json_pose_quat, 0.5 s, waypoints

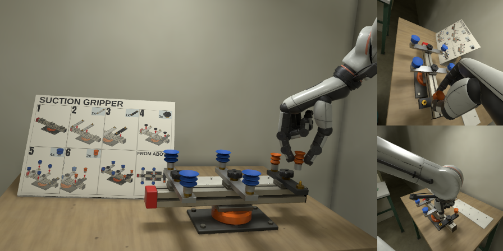R 414 -184 183, 0 0 -100, 86 51 0, 8, tips 22 46 176, 22 87 177, 9 64 89, -14 60 80, -31 60 73. Base. Camera -34 497 363, 78 -60 -16, -60 -80 6
{"arm": {"position": [0.414, -0.184, 0.183], "rotation": [0.003, -0.497, -0.868, -0.001], "gripper": 0.008, "thumb": [0.022, 0.046, 0.176], "index": [0.022, 0.087, 0.177], "middle": [0.009, 0.064, 0.089], "ring": [-0.014, 0.060, 0.080], "little": [-0.031, 0.060, 0.073]}, "base": [0.000, 0.000, 0.000]}

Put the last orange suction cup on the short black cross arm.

{"arm": {"position": [0.399, -0.178, 0.160], "rotation": [0.005, -0.497, -0.868, 0.011], "gripper": 0.000, "thumb": [0.021, 0.052, 0.174], "index": [0.023, 0.081, 0.176], "ring": [-0.014, 0.061, 0.080], "little": [-0.031, 0.060, 0.072]}}
